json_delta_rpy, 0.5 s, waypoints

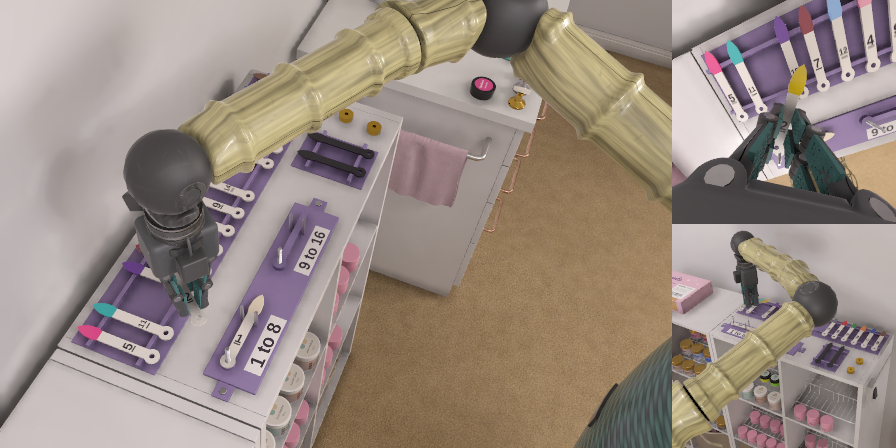R 686 228 81, 1 0 -100, -34 -94 0, 13. Camera 289 515 862, 33 -51 -79, -77 -63 9

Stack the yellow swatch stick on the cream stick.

{"arm": {"position": {"x": -58.2, "y": -17.8, "z": -3.7}, "rotation": {"roll": -0.2, "pitch": 0.4, "yaw": -42.1}, "grip": 0.00}}
